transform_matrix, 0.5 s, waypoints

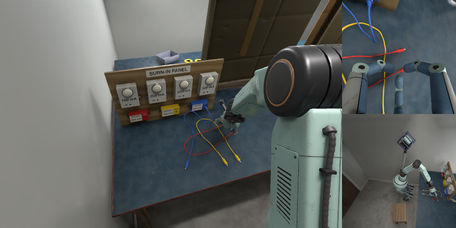R 508 -255 827, 44 -36 -82, -48 -87 13, 22, tips 0 -19 133, 16 10 133, -17 10 132. Base. Head -16 43. Camera 62 187 1408, 70 -20 -68, -28 -96 0
matrix: 0.758 -0.482 0.439 0.508 -0.341 -0.867 -0.364 -0.255 0.556 0.127 -0.822 0.827; gripper: 0.022; thumb: 0.000 -0.019 0.133; index: 0.016 0.010 0.133; middle: -0.017 0.010 0.132
base: 0.000 0.000 0.000
head: -0.279 0.750

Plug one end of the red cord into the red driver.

matrix: 0.744 -0.622 0.245 0.482 -0.441 -0.732 -0.519 -0.269 0.502 0.278 -0.819 0.806; gripper: 0.023; middle: -0.017 0.010 0.133
